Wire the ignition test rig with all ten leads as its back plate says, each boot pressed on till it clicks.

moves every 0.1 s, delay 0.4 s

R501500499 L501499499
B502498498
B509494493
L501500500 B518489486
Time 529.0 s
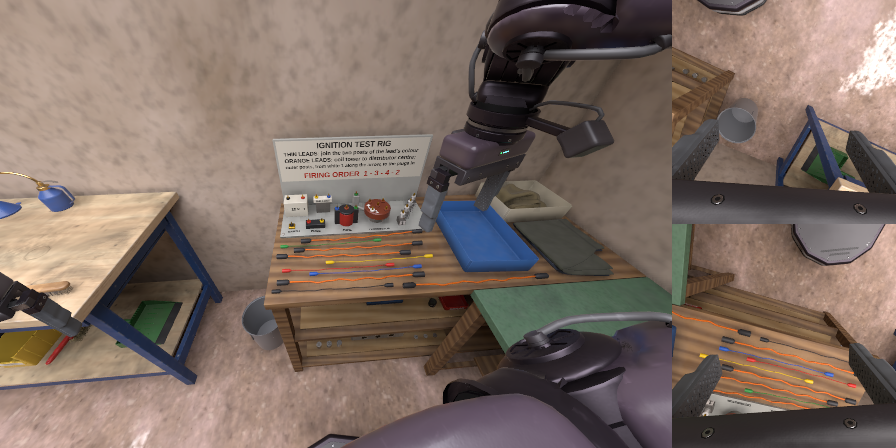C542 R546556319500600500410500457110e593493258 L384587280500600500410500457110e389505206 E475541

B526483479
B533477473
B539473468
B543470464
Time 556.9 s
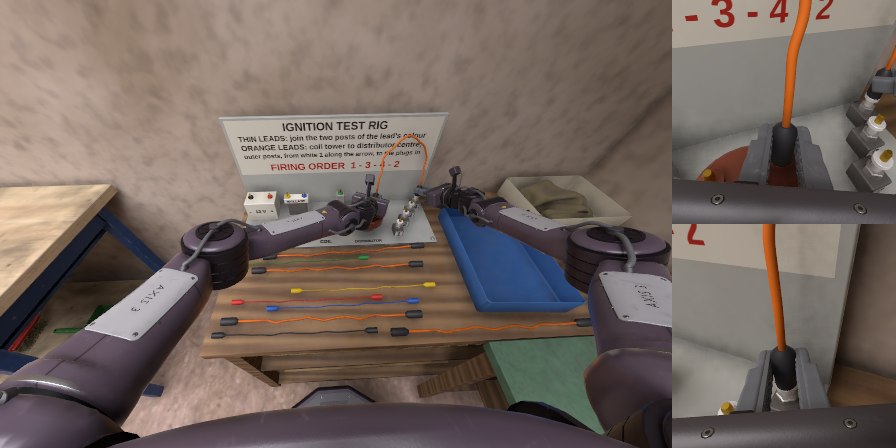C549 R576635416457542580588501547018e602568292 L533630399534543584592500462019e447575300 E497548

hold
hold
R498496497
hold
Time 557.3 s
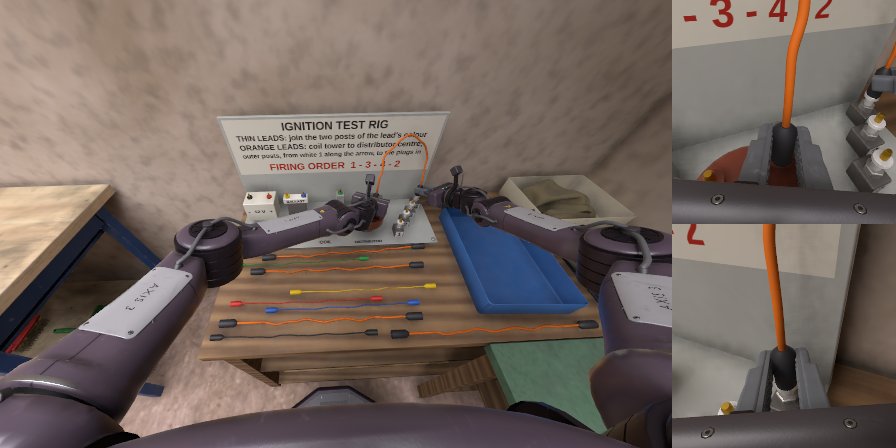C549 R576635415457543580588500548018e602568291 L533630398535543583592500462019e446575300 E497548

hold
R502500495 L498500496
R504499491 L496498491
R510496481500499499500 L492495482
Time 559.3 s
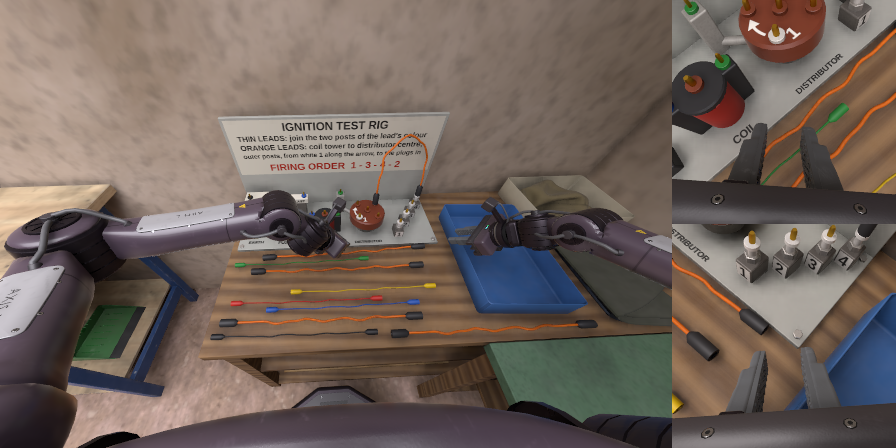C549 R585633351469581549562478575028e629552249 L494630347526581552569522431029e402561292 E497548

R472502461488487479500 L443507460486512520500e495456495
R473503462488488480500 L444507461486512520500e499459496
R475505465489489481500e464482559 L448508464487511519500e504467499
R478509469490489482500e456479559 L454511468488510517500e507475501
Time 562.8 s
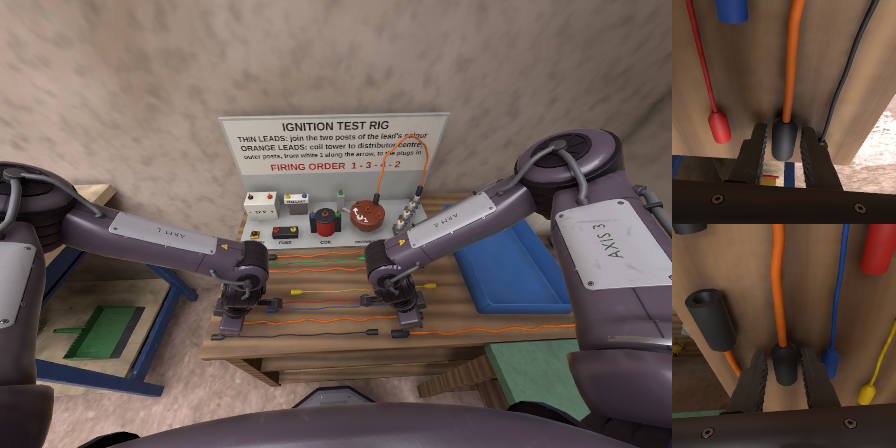C549 R553659305542591502495500600028e574543309 L427659300457590498503500400029e405545294 E497548

hold
hold
hold
R499499499500500505500 L501498499500500495500
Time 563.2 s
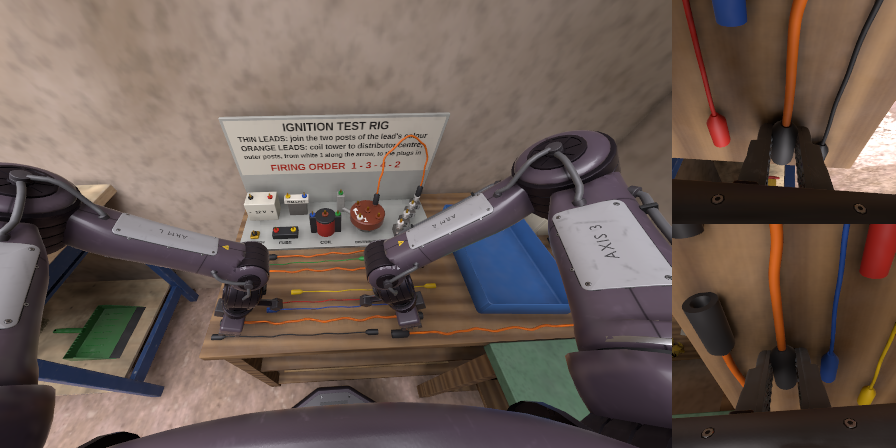C549 R553659306542591502495500600018e574543309 L427659300457590499503500400019e405545294 E497548

R498496498499500510500 L502495499500500490500
R496491498499500517500e551494479 L505490498500500483500e457496466
R494487498499500522500e571502464 L508487498501500478500e442505449
R491486498499500526500e574512453 L511486499501500475500e446513439
R489488499499500526500e565518447 L512488499501500474500e458516441
R489488500499501526500e552521445 L512489501501499474500e470512447
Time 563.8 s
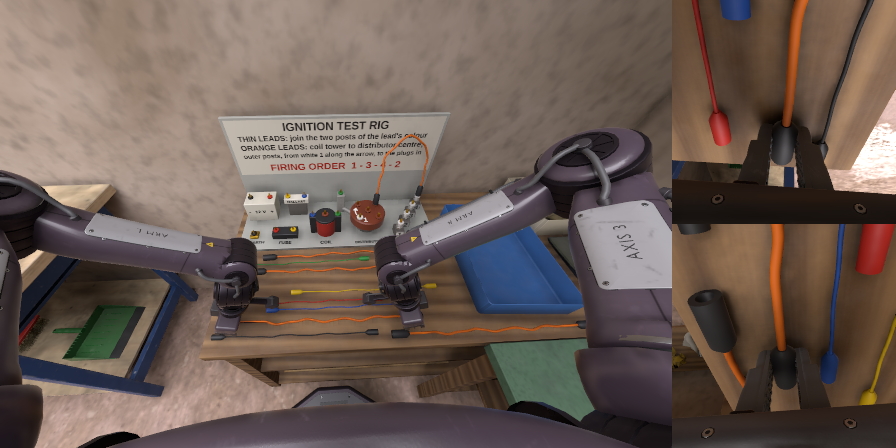C549 R552657305528596501495501600018e586541304 L428657299471596498503499400019e394543285 E497548

R491488503500502525500e539517448 L514487505502498475500
R495485514502505523500 L521483515505494478500
R500482525504509520500 L528479525506489481500
R505480535506514517500 L534476534508485483500
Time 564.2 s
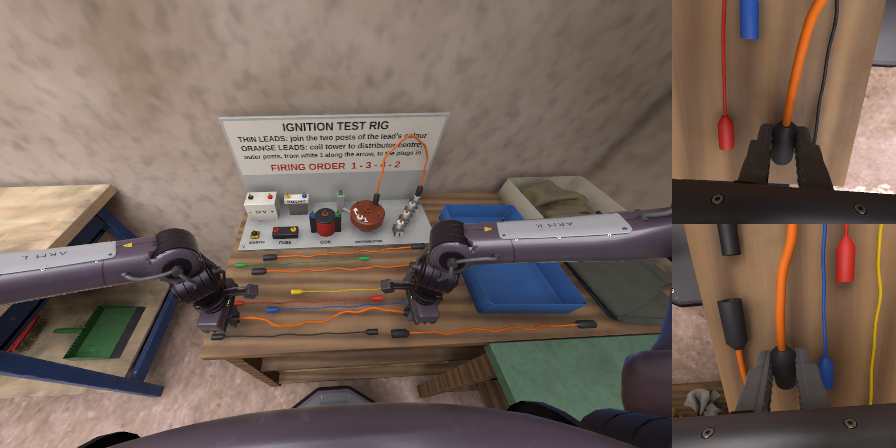C549 R547652305489599499495501600018e615548282 L433652300510600500504500400019e374549260 E497548

R508478542507517515500 L537474541509482485500
R510477544507517515500 L538472543509480486500
R510477544507518515500 L539472544510479486500
R510477544508518515500 L538472543510480486500
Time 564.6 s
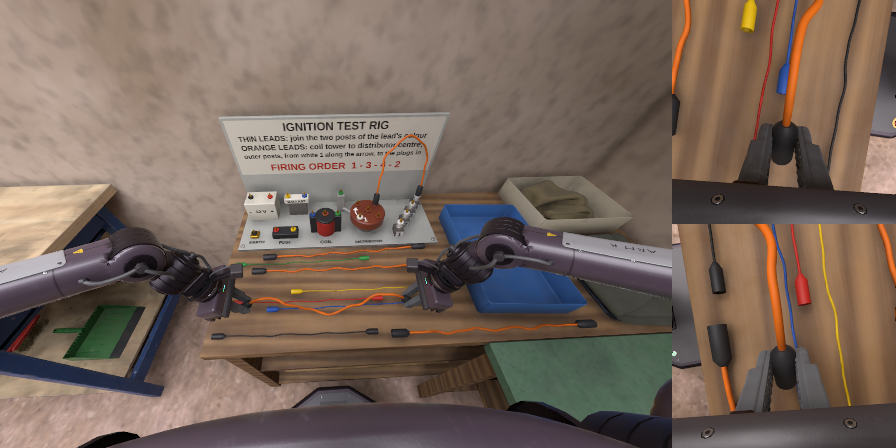C549 R546644316460591508509495599018e625551264 L444643311538592513520506402019e371550251 E497548

R510477544508517514500 L538472544510480487500e511501527
R512480545507516513500 L538476544509481488500e515501534
R515484546506515512500e499501505 L539481544508483488500e521505538
R519489547505513511500e496501514 L541487546508485490500
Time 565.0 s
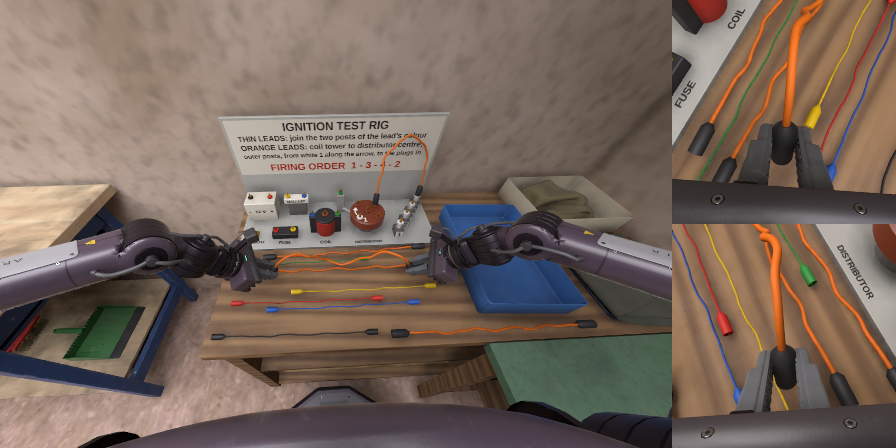C549 R551634336446578531538490592018e628552256 L461630331548579539550512414019e373551258 E497548

R521491547505512510500 L543492546507487491500
R522494547505511509500 L544494545506487492500
R522495547505511508500 L543495544506487492500
R522495547505511508500 L543495544506488492500
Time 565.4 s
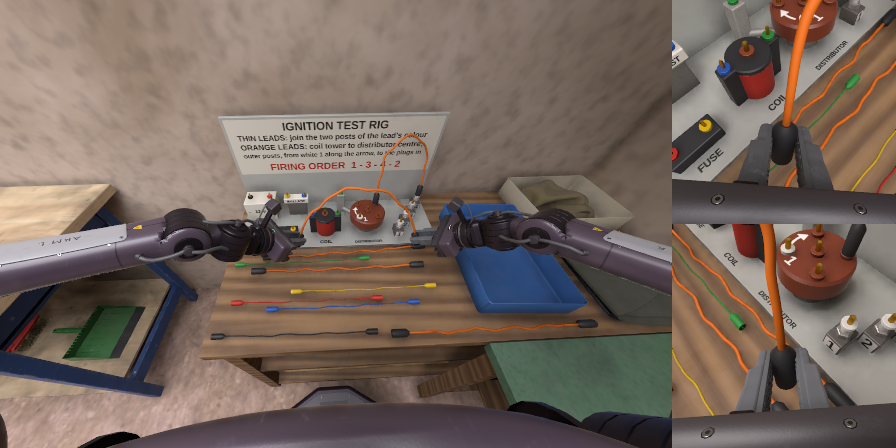C549 R557626357441564550559492580018e627551258 L478621351547564560572511432019e382552274 E497548

R521495546505511508500 L543496544506488492500
R518495545504510508500 L540497543506489493500
R513497542503509507500 L536498541505490494500
R503500536503506504500 L528501537504493496500
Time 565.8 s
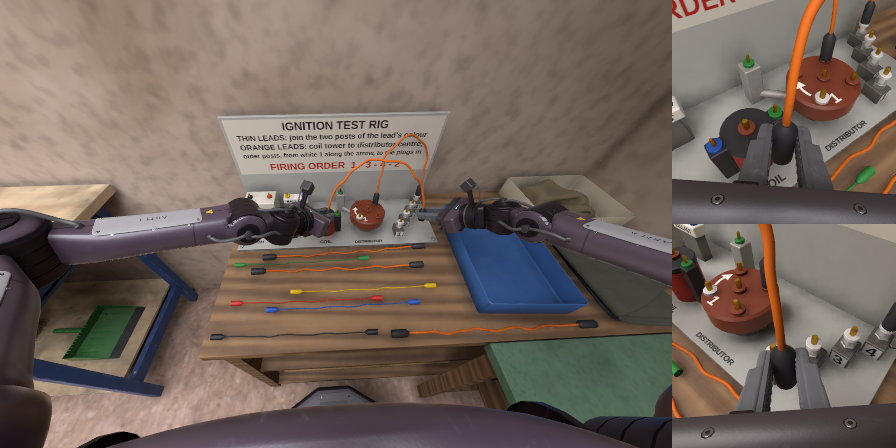C549 R567624378443552564573496569018e623553267 L498619372542553574585505447019e400559291 E497548

R492502530502503502500 L520503532502496498500
R487503522 L512504524
R488502514500501500500 L506503516
R493500506 L502502507
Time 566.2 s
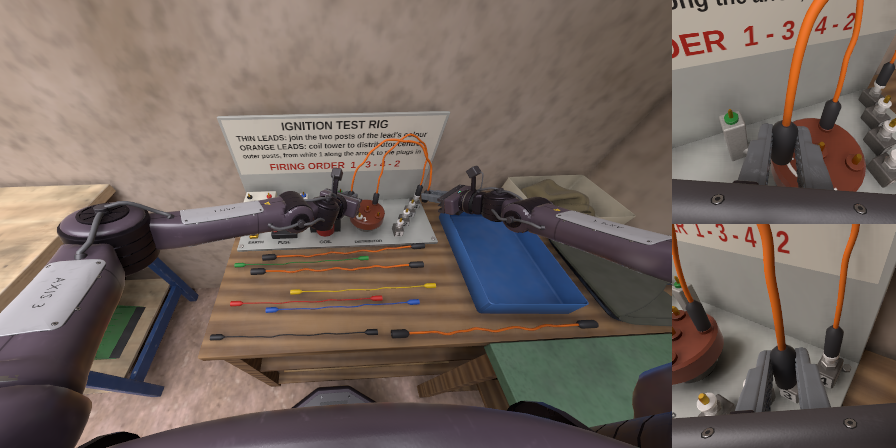C549 R573624398447543573581500559018e616558277 L513619391536543583592500460019e420565299 E497548

L501500500
hold
hold
hold
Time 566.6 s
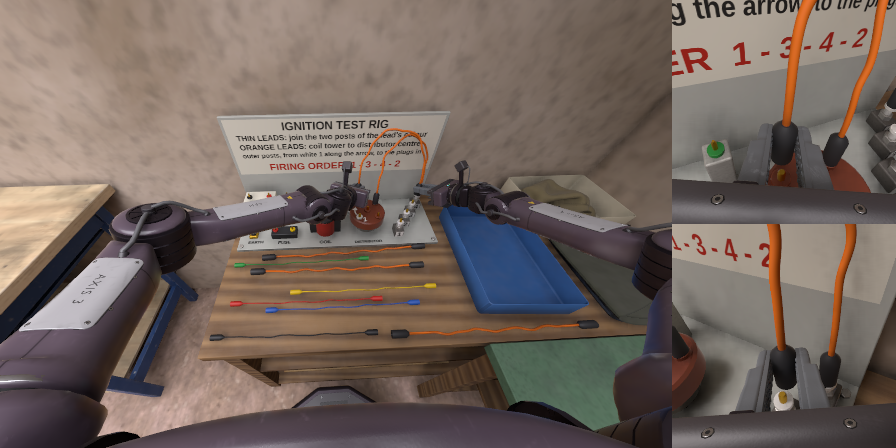C549 R569625405447542574582501558018e611560284 L518620399535543583592500462019e430567301 E497548

hold
R498499498 L498499499
R498498498 L497499499
hold
hold
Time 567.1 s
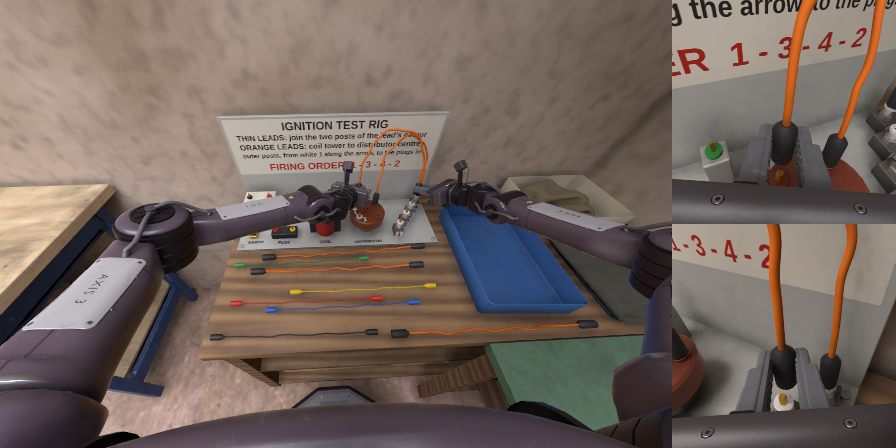C549 R569625405447542574582501558018e611560284 L518620399535543583592500462019e430567301 E497548

hold
R498508496 L499507496501500500500
R497517493501500499500 L499515494
R497517494 L499516496501500499500
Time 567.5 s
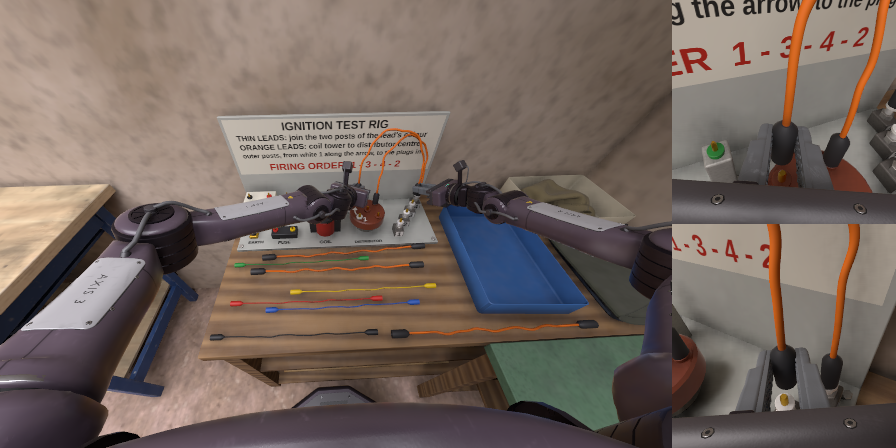C549 R569625405447542574582501558018e611560284 L517620399535543583592500462019e429567301 E497548

R498512497 L500511499
R498511499 L500511499500501500500
R498512500499500500500 L500512499
R498514500498500499500e489506510 L499513501499500501500
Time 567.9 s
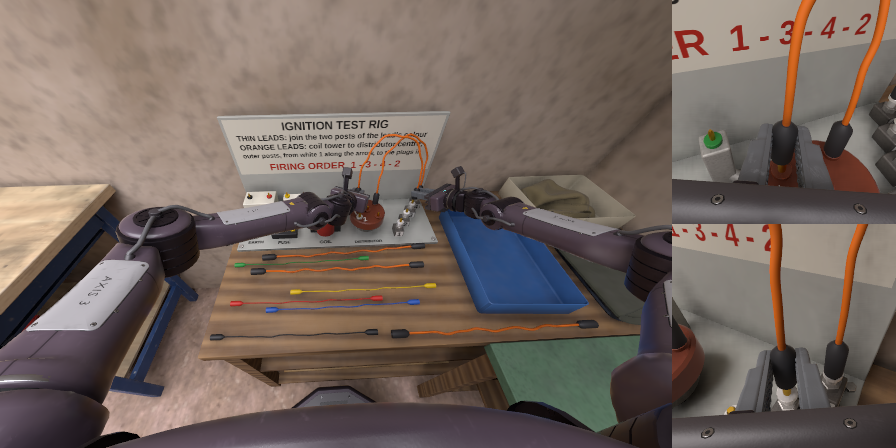C549 R568631403448542574582500558018e611563284 L517626398535542584592500462019e430570301 E497548

R497520501497500498500e488507510 L500519503497500501500
R496525502496500498500e487509511 L500525504496500502500
R496531503495500498500 L501529505496500502500
R496529503 L501530505
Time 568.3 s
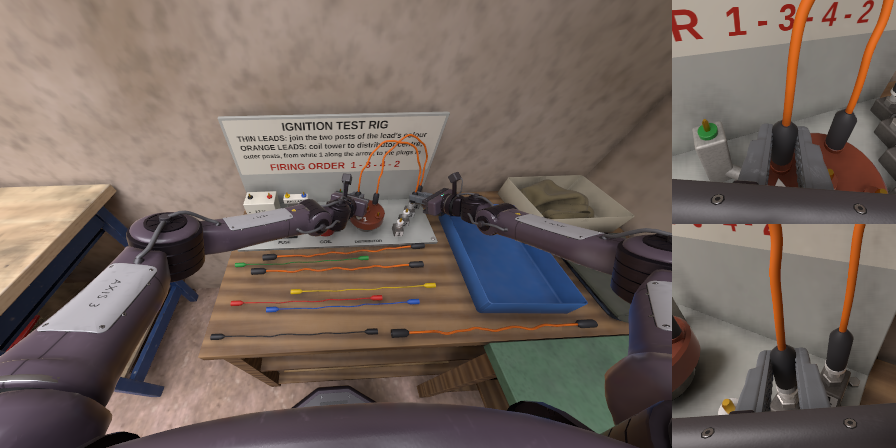C549 R568635405448542575582499558018e609566288 L518629400535541584592500461019e433572302 E497548

R496528503
hold
hold
R497513500496499499500 L500511502497501502500
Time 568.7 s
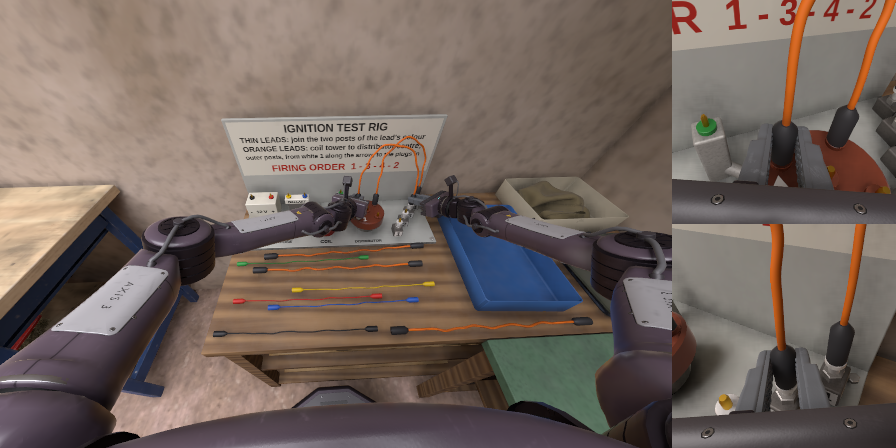C548 R569637409449541575582498557018e606568294 L519631403535541584593500462019e437575305 E497548

R499500498498499500500 L499499500499501501500
R499497497499500500500 L498496499
hold
R499496498
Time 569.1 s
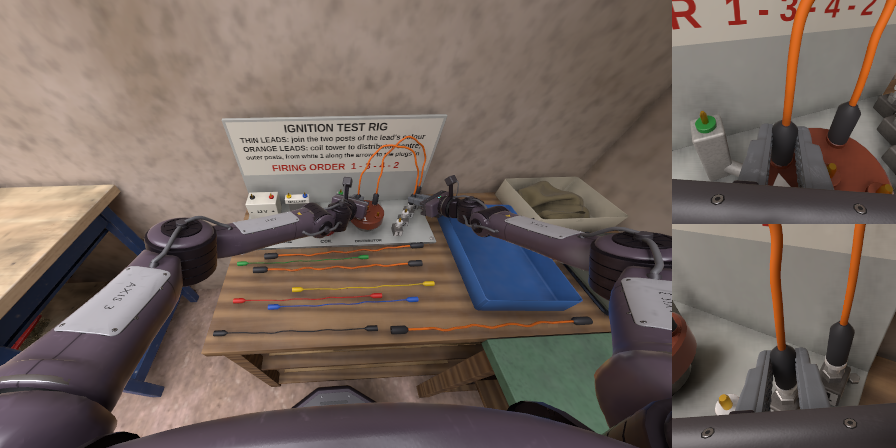C548 R568636408448542575582499557018e607567292 L518631402535541584592500462019e435574304 E497548

hold
R499496498500500500510 L497496500501500500510
hold
hold
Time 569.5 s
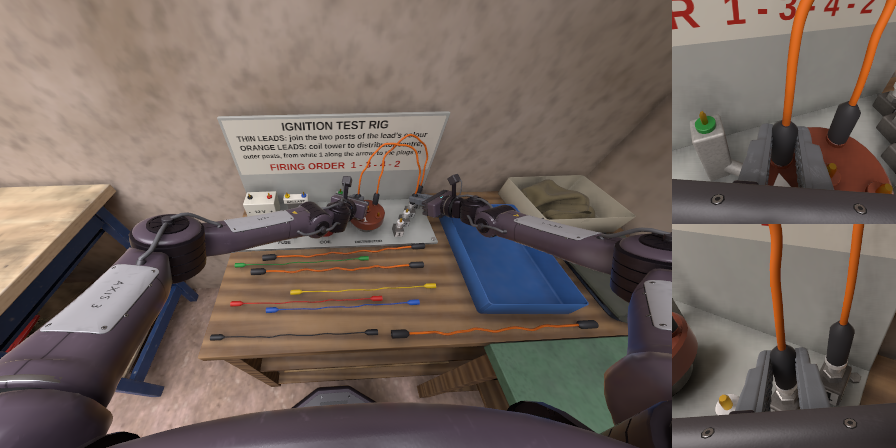C549 R568636404448542574582500557018e609565286 L518631398535542583592500461019e432572300 E497548

hold
R499498497 L498496499
hold
R500501498 L499500498
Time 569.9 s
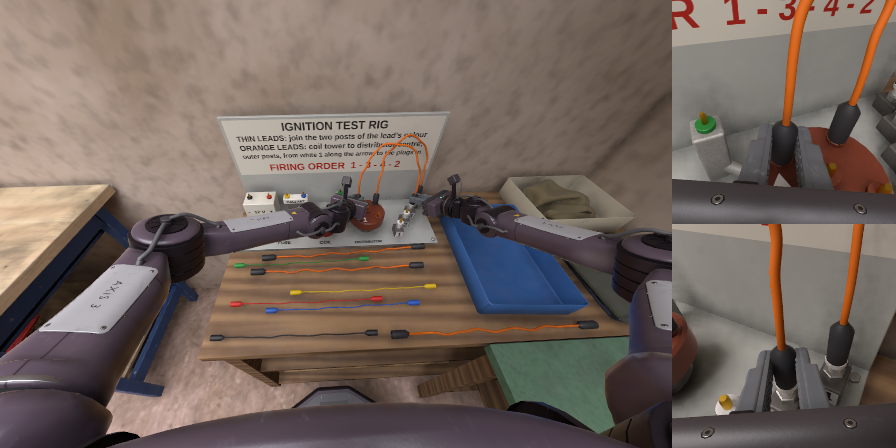C549 R568635403448542574582500557022e609565285 L517631397536542584592500461022e431572300 E497548

R503498495 L497498494
R507496488 L494496487
R515494475500499498500 L489494475499501502500
R522493464499498496500 L484493464497502504500
